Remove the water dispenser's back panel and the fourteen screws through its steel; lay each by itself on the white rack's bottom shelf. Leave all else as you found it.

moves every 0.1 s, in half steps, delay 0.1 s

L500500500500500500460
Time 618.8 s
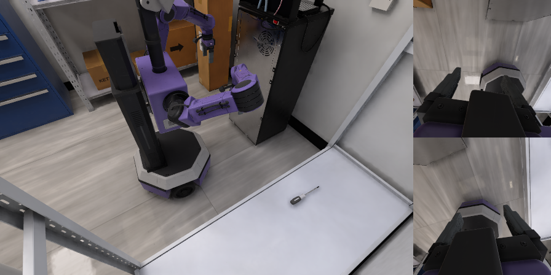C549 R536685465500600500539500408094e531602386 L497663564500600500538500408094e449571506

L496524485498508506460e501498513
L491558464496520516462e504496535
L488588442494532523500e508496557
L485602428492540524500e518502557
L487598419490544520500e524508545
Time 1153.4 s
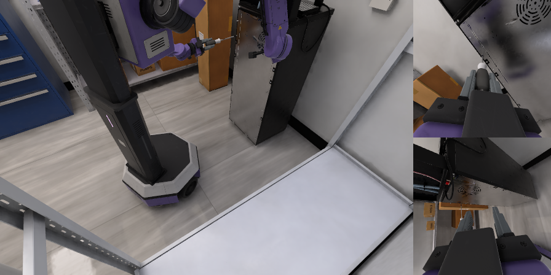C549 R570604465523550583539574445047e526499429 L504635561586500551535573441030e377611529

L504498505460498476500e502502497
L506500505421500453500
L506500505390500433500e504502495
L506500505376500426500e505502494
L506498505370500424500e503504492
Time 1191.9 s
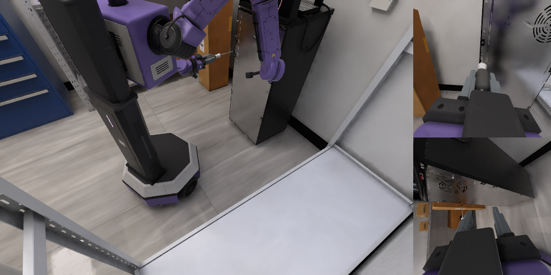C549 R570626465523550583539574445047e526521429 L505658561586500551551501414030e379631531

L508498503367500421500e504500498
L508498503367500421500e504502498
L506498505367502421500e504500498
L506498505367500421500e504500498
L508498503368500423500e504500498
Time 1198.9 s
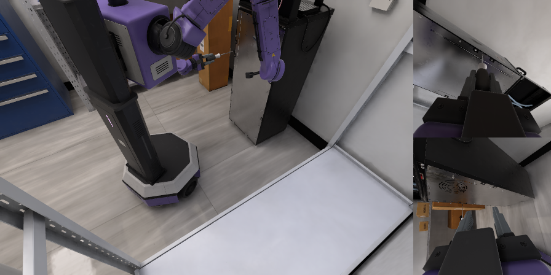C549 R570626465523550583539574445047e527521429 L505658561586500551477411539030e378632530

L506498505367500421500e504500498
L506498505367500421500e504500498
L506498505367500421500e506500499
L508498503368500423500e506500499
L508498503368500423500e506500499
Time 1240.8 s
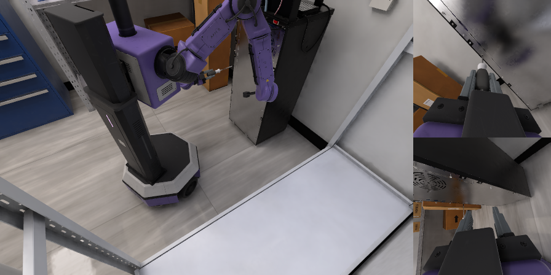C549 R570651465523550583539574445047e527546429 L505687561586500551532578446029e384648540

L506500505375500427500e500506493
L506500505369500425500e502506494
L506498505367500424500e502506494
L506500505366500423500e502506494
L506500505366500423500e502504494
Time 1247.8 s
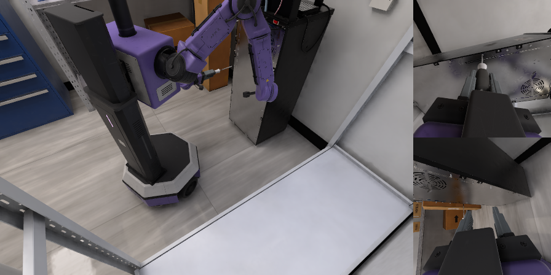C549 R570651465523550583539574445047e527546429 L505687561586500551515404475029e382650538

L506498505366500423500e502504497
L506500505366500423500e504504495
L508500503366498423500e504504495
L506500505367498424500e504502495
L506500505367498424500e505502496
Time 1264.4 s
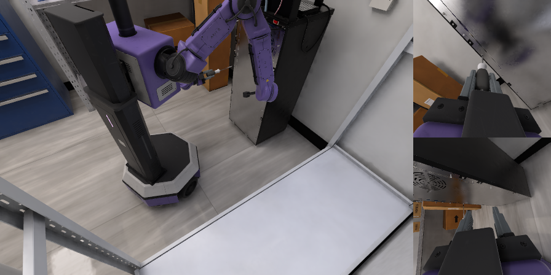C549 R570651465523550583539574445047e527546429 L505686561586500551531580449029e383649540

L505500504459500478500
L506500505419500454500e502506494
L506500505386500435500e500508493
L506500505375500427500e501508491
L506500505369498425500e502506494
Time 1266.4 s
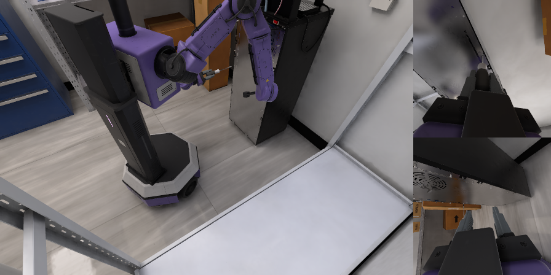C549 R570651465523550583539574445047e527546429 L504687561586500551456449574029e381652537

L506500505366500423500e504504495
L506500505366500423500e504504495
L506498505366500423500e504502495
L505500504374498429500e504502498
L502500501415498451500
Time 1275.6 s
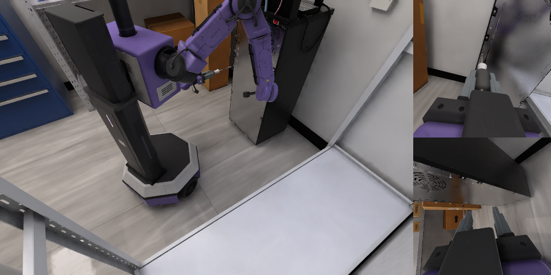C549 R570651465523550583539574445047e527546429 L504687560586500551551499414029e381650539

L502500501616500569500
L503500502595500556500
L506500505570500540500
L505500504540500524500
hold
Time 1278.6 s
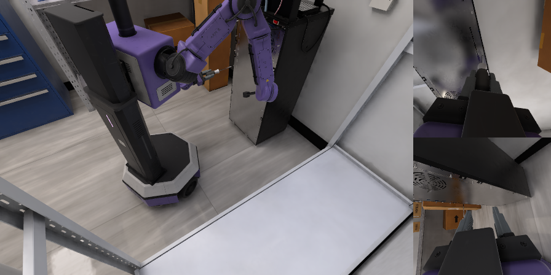C549 R570651465523550583539574445047e527546429 L504686560586500551452468582029e380652536

L506500505366498423500e505502496
L506500505366498423500e505504496
L505500504375500427500e502504497
L500500503413500450500
L497498500459500478500
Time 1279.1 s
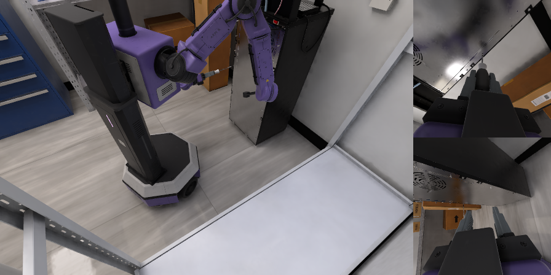C549 R570651465523550583539574445047e527546429 L504687560586499551461563567029e380653536

L497498498500498503500
L498500499529498518500
L498500499560500536500e500500500
L499500502587500550500
L500500500606500562500e500500500
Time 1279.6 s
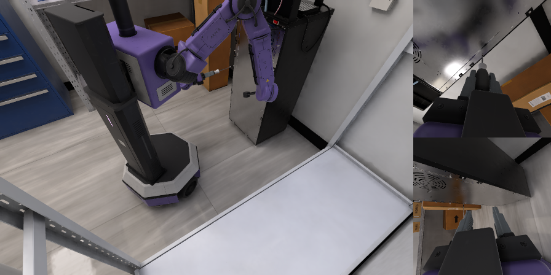C549 R570651465523550583539574445047e527546429 L504686560586500551457553573029e380653536

L500500500616500569500
L500500500619500571500e500500500
L500500500619500571500
L499500502620500569500e502500501
L499500502620500569500
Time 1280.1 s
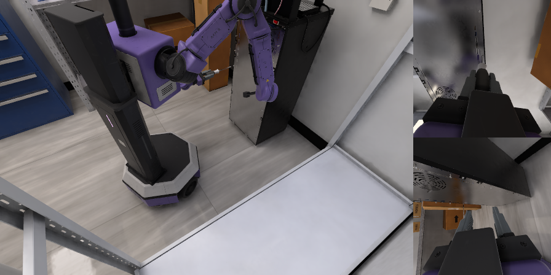C549 R570651465523550583539574445047e527546429 L504686560586500551451474583029e380652536

L499500502621500572500e502498501
L500500500622500570500
L500500500622500570500e502500501
L500500500620500569500
L500500500619500571500e502500501
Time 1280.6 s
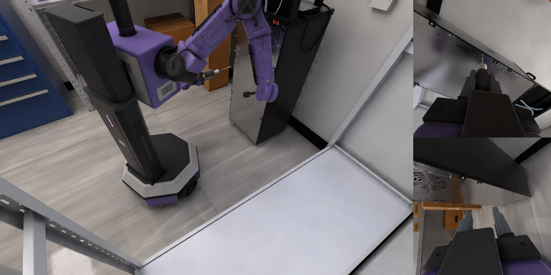C549 R570651465523550583539574445047e527546429 L503687560586500551487403522029e380651537

L502498501619500571500
L502500501621500572500e502498501
L502500501622500570500
L502500501622500570500e502500501
L500500500620500569500
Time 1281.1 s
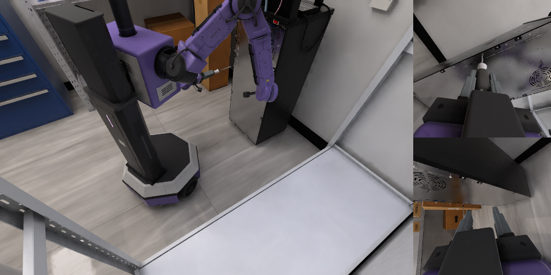C549 R570651465523550583539574445047e527546429 L503687560586500551533424444029e380651537

L500498500619500571500
L500498500619500571500e502496504
L500500500621500572500
L500500500622500570500e503500500
L500500500622500570500
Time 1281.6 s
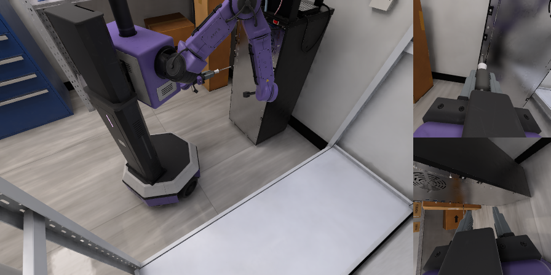C549 R570651465523550583539574445047e527546429 L503686560586500551551509414029e381650538

L502500501616500569500e502500501
L503500502595500556500
L506500505570500540500
L505500504540500524500
hold
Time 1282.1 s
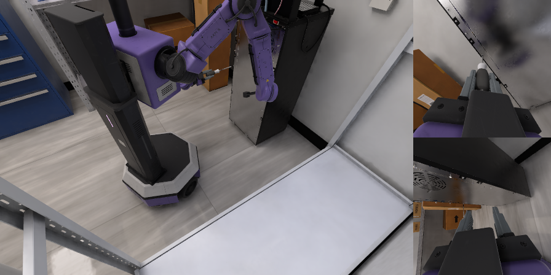C549 R570651465523550583539574445047e526546429 L504686560586500551533576444029e381650539

hold
hold
hold
hold
L505500504467498481500
L506500505434498462500e505504494
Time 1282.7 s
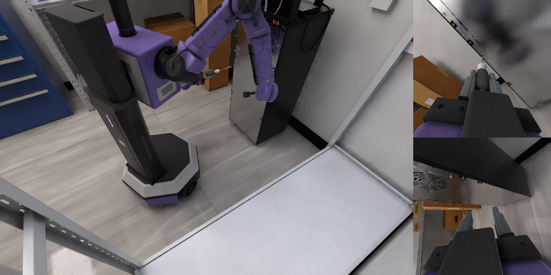C549 R570651465523550583539574445047e526546429 L504686560586500551530580449029e381650539

L506500505408498446500e503504492
L505500506397500441500e502504494
L505500506392500437500e502504497
L506500505391500436500e502504497
L506500505391500436500e502504497
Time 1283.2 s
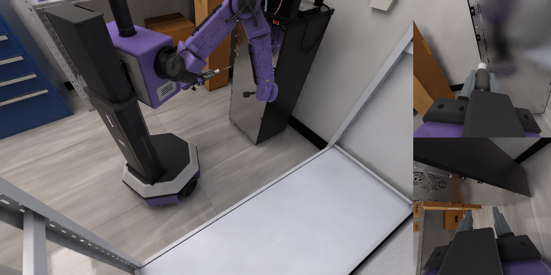C549 R570651465523550583539574445047e527546429 L504687560586500551549530418029e381650538

L506498505390500438500e502502497
L506498505390500438500e502502497
L506498505396500440500e502502497
L506500505424500455500
hold
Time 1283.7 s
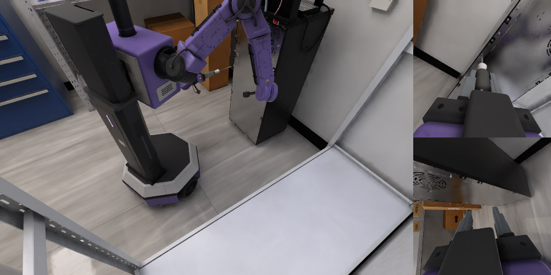C549 R570651465523550583539574445047e526546429 L504687560586500551544449426029e381651537

hold
hold
hold
hold
L499498502
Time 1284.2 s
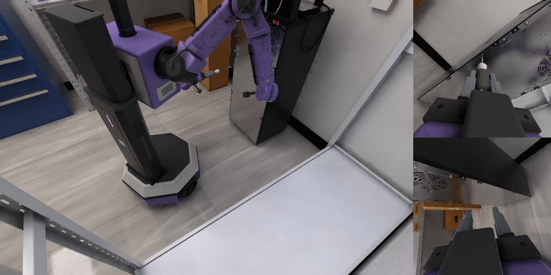C549 R570651465523550583539574445047e526546429 L504687560586500551537432437029e381651537

L491498496
L472498485
L454500474505500504500
L460498476536500521500e464502499
L477498488576500542500e480500498
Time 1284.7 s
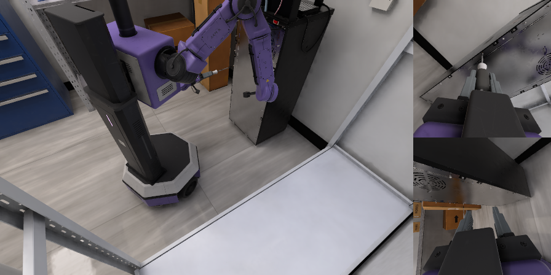C549 R570651465523550583539574445047e526546429 L500687558586501551538433436029e377651538

R499500502 L492500497606500562500e496500499
L499500502614500565500e502498501
R500500500 L502500501587500550500
L503500500551500529500
hold
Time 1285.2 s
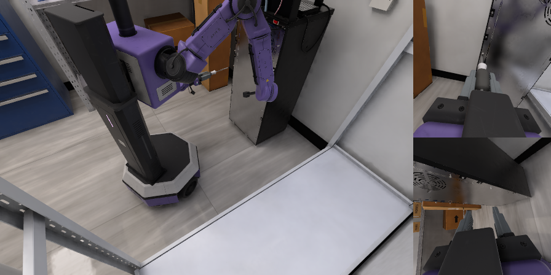C549 R570651465523550583539574445047e527546429 L498687557586500551551499414029e375651538

hold
hold
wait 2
R500504500 L500502500
R500512500e499512502 L500510500e500512500
R500522500e497522500 L500522500e500524500
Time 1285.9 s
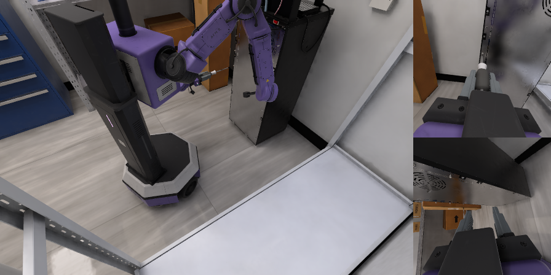C549 R570651465523550583539574445047e527546429 L498687557586500551551505414029e375651538

R498534499e497534500 L500534500e497538500
R497542500e497544500 L500544500e497546500
R500554500e500552500 L498554499e500552500
R500564500e506560499 L500562500e503556500
R500568500e507564497 L500566500e504558498
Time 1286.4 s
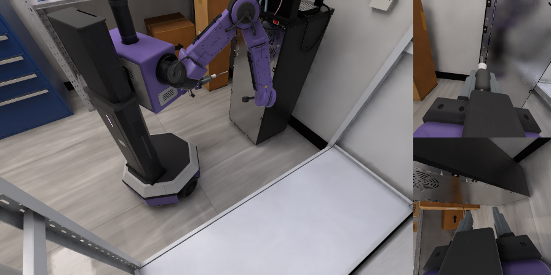C549 R570659465523550583539574445047e527553430 L498695557586501551551505414029e375658538

R500566500e506564499 L500566500e504558498
R500560500e503560500 L500560500e501558498
R500558500e500558500 L500558500e500558500
R500558500e500558500 L500556500e500558500
R500558500e500558500 L500558500e500558500
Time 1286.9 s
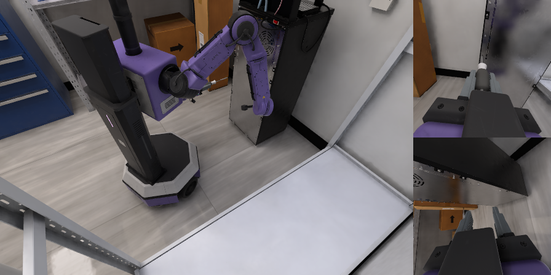C549 R570672465523550583539574445047e528565429 L498708557586500551551505414029e376669538

R500556500e499556502 L500556500e500558500
R498558499e500556500 L500556500e500558500
R498556499e499556502 L500554500e500558500
R498558499e500558500 L500556500e500558500
R500556500e498556499 L500556500e500558500
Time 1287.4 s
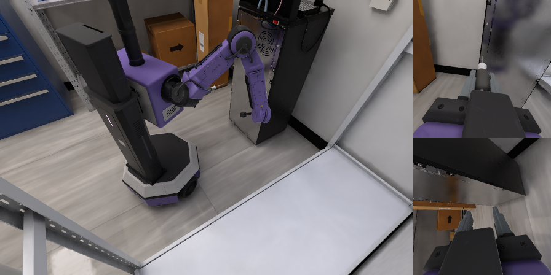C549 R570684465523550583539574445047e528577429 L498719557586500551551505414029e376681538

R500558500e500558500 L498558499e500558500
R500556500e498556499 L500556500e500558500
R500558500e500558500 L500558500e500558500
R500558500e500558500 L500558500e500558500
R500556500e499556502 L500556500e500558500
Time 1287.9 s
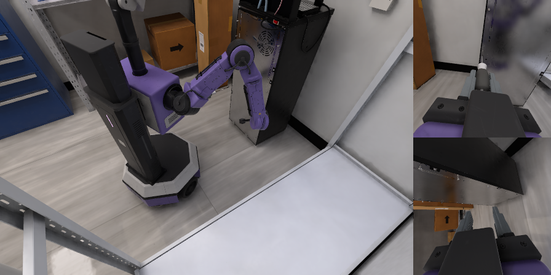C549 R570695465523550583539574445047e528588429 L498731557586500551551505414029e376692538

R500554500e499556502 L500554500e500556500
R500554500e499554502 L500554500e500556500
R500554500e498554499 L500554500e500556500
R500556500e500556500 L500556500e500556500
R500556500e500556500 L500556500e500556500
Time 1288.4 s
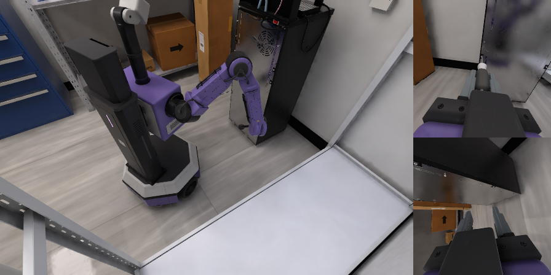C549 R570706465523550583539574445047e528599429 L498742557586500551551505414029e376704538

R500556500e500556500 L500556500e500556500
R500556500e500556500 L500554500e500556500
R500556500e500556500 L500554500e500556500
R500552500e497552500 L500552500e497556500
R500546500e492548501 L498546499e496554502
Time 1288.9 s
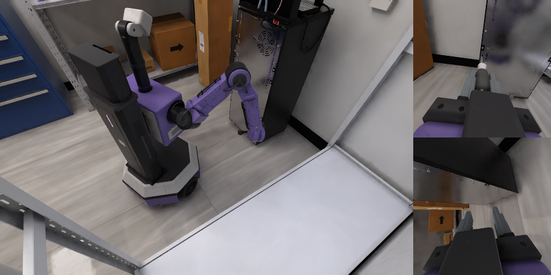C549 R570717465523550583539574445047e528610429 L498753557586500551551505414029e376715538

R500536500e490538503 L498536499e495546504
R498524499e493526503 L500524500e496532502
Re496514502
hold
R500502500
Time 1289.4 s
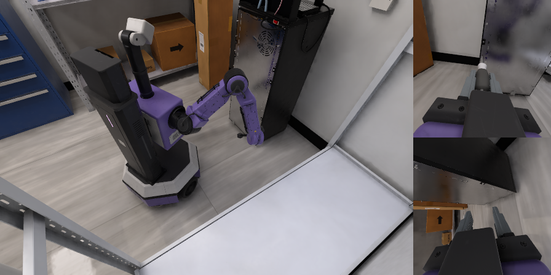C549 R570723465523550583539574445047e526618430 L498758557586500551551505414029e375723538

hold
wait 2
L502506497e508496503
L506520495e522490511
L511534495498500499500e539482518
L510540503e551474525
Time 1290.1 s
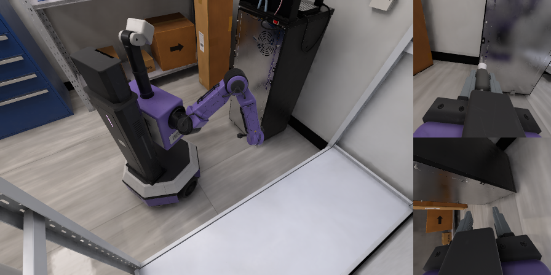C549 R570723465523550583539574445047e526618430 L499760557586500551551505414029e376723538

L509538509500500500500e551470525
L503526512e539474521
hold
hold
L500502503
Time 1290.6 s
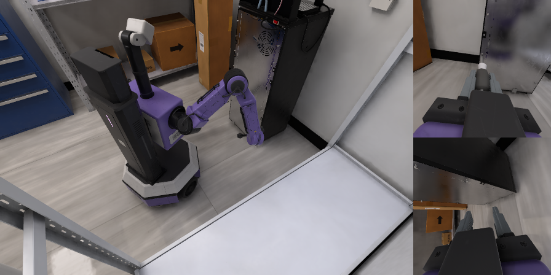C549 R570723465523550583539574445047e526618430 L500766558586500551551505414029e385718542

hold
hold
hold
L513498507
L522498514
L528498515
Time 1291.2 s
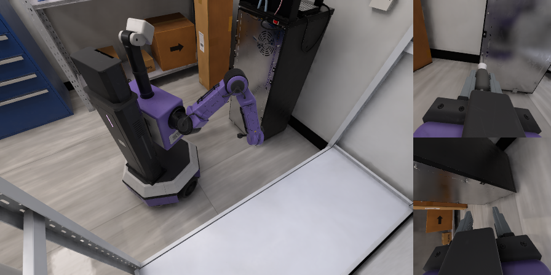C549 R570723465523550583539574445047e526618430 L501766558586500551551505414029e386718543

L523498512
L517500510
L513500507
L508500506
hold
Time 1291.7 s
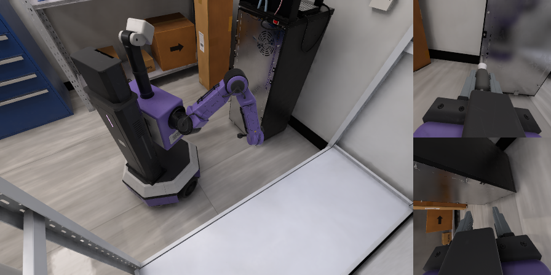C549 R570723465523550583539574445047e526618430 L505766561586500551551505414029e390717542

hold
hold
L503500502
L506500505495500496500
L508498503463500476500
L508498503432500458500e504504495
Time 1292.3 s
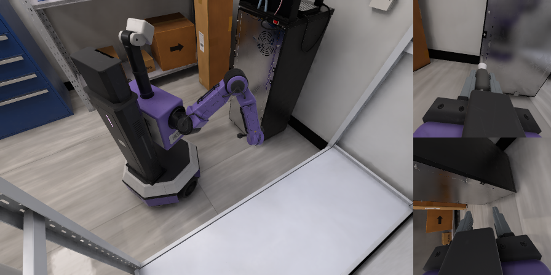C549 R570723465523550583539574445047e526618430 L506766561586500551551503414029e391717542

L508498503434500462500
L506498505457500474500
hold
hold
hold
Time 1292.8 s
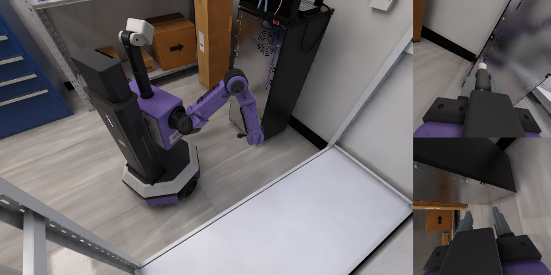C549 R570723465523550583539574445047e526618430 L506767561586500551548467419029e391718541

hold
L506496505460500476500
L506496505422500454500
L506496505392500437500e501502496
L506496505380500431500e499504494
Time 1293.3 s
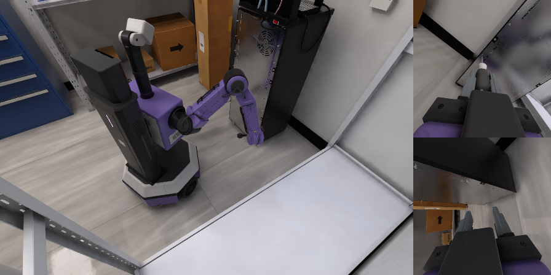C549 R570723465523550583539574445047e526618430 L506767561586500551542443429029e391718541

L506498505377500428500e499506494
L506498505375500427500e501504496
L506498505373500426500e502504497
L506498505373500426500e502502497
L506498505373500426500e502502497
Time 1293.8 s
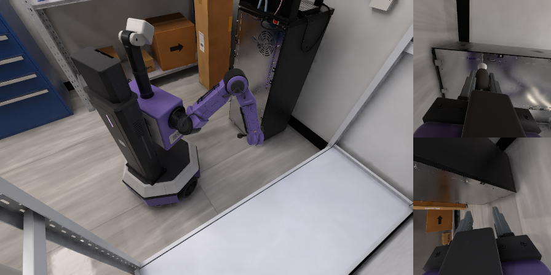C549 R570723465523550583539574445047e526618430 L506766561586500551500400500029e390719541

L506498505373500426500e502502497
L506496505373500426500e502502497
L506498505375500427500e502502497
L506498505375500427500e502502497
L506498505375500427500e502502497
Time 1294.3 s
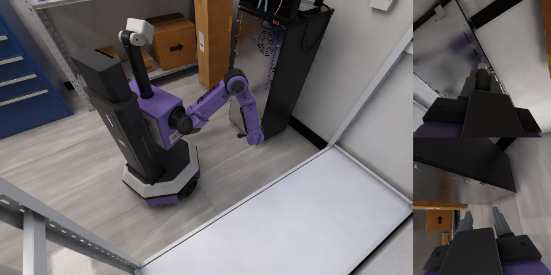C549 R570723465523550583539574445047e526618430 L506767561586500551457445572029e389720540

L508498503373500426500e502502497
L508498503373500426500e502502497
L508498503373500426500e505502496
L505496504381500432500e501500498
L502496501418500453500
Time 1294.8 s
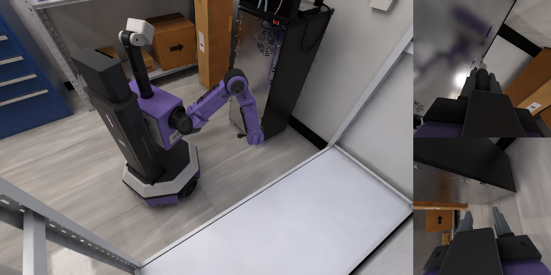C549 R570723465523550583539574445047e526618430 L506767561586499551453539579029e389720539

L497496500464500479500
L497498498503500502500
L498498499532500518500
L498498499561500534500
L500500500589500551500e500500500
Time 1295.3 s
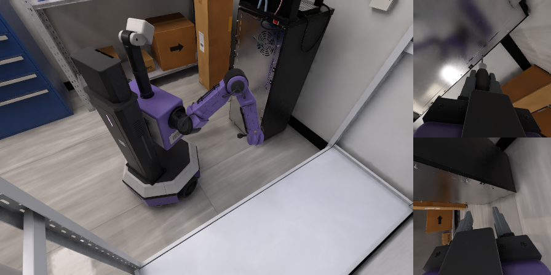C549 R570723465523550583539574445047e527618430 L505766561586500551457554572029e388720540

L500500500606500562500
L500500500615500566500
L500498500619500568500e500498503
L500498500620500569500
L500498500622500570500e500500500
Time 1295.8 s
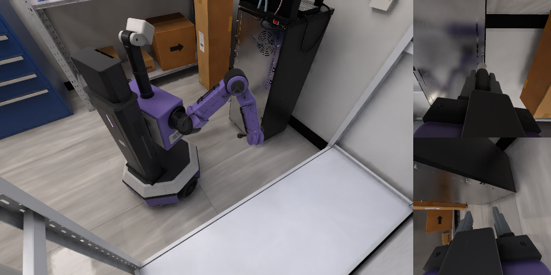C549 R570723465523550583539574445047e526618430 L505766561586500551451473583029e389720540

L500498500622500570500
L500498500622500570500
L500500500620500569500e502498501
L502500501620500569500
L502498501620500569500
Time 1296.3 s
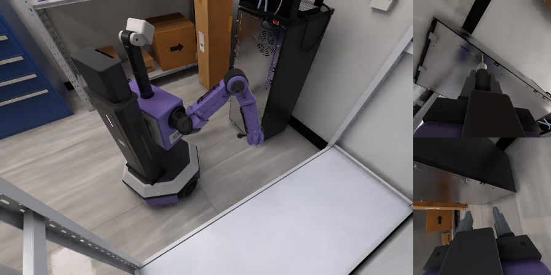C549 R570723465523550583539574445047e526618430 L505766561586500551483406528029e389719541

L500498500620500569500e500498503
L500498500622500570500
L500498500622500570500
L500498500622500570500e502496501
L500498500620500569500
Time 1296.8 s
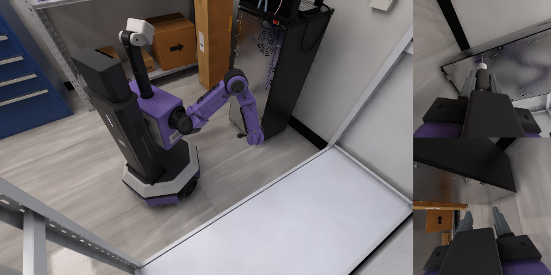C549 R570723465523550583539574445047e526618430 L505766561586500551526414457029e389718541

L500498500620500569500
L500500500620500569500e503498502
L500500500622500570500
L500500500622500570500e502498501
L502498501620500569500
